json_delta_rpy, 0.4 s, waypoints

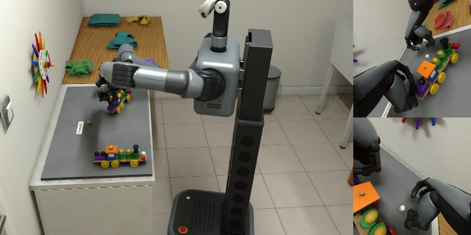R 603 -208 76, 0 -1 -100, 98 18 -1, 17, tips 17 23 108, 26 70 109, 6 44 74, -13 40 67. L 550 -55 81, 0 0 -100, -86 50 0, 5, tips 17 -30 107, 25 -58 109, 6 -45 63, -13 -42 57. Base. Camera 29 1480 1073, 10 -83 -55, -99 -14 3

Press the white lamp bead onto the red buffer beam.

{"right": {"position": {"x": 3.5, "y": 1.1, "z": -34.3}, "rotation": {"roll": 0.4, "pitch": -0.3, "yaw": -0.1}, "thumb": {"thumb_x": 0.1, "thumb_y": -0.2, "thumb_z": 0.0}, "index": {"index_x": 0.4, "index_y": -0.6, "index_z": 0.0}, "middle": {"middle_x": 0.0, "middle_y": 0.1, "middle_z": -0.4}, "ring": {"ring_x": -0.1, "ring_y": 0.0, "ring_z": -0.7}}, "left": {"position": {"x": -0.8, "y": -0.3, "z": 0.5}, "grip": 0.00, "thumb": {"thumb_x": 1.4, "thumb_y": -5.6, "thumb_z": -2.1}, "index": {"index_x": -1.0, "index_y": 6.0, "index_z": -3.0}, "middle": {"middle_x": 0.0, "middle_y": 0.0, "middle_z": -0.1}, "ring": {"ring_x": 0.2, "ring_y": 0.4, "ring_z": 0.3}}}
